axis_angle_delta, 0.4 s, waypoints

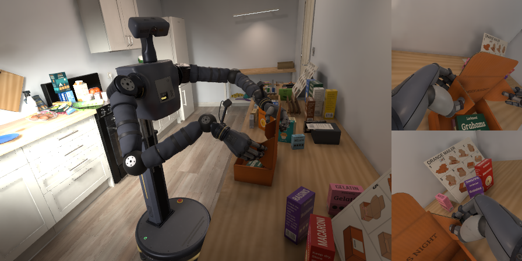R 654 -149 1027, 65 54 -54, 65 -76 1, 0, tips 16 38 124, 23 50 125, 3 51 124, -12 51 121, -27 49 109. L 645 65 1038, 5 -88 -47, -100 -6 1, 29, tips 15 -30 122, 21 -73 125, 4 -75 124, -13 -77 122, -27 -79 109. Base. Camera 842 -834 1401, -52 77 -38, 85 52 -10

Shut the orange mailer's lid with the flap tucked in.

right position: 0.0 0.0 0.0; rotation: 0.76 0.64 -0.03 0.1; thumb: 0.2 2.4 -1.0; index: -0.4 -1.4 -0.6; middle: 0.1 -0.7 -0.4; ring: 0.1 -0.3 -0.1; little: -0.1 0.1 0.0
left position: 0.7 -1.0 0.0; rotation: 0.10 0.08 0.99 4.1; gripper: 1.6; thumb: 0.1 -0.6 -0.2; index: 0.0 0.7 -0.1; middle: 0.0 0.5 -0.1; ring: 0.0 0.6 0.0; little: 0.0 0.6 0.0
base: 0.0 0.0 0.0
